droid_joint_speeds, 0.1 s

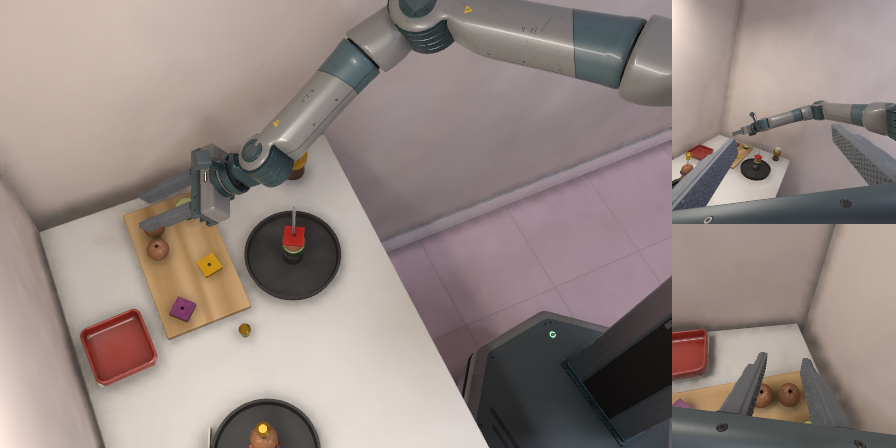R joints 65 60 -95 70 18 -31 -91, 773 -661 126, 73 -35 -59, -43 -90 0, 46. L joints 29 34 1 139 -74 68 9, 429 95 524, 12 -99 -7, -91 -14 38, 128. Torso joints 894. Camera 859 -4 1285, -28 -37 -89, -86 50 6

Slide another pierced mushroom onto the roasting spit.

[0.00, -0.31, 0.10, -0.08, 0.01, -0.80, 0.35, 0.64, 0.00, 0.00, 0.00, 0.01, 0.00, 0.00, 0.01, 0.00, 0.000]
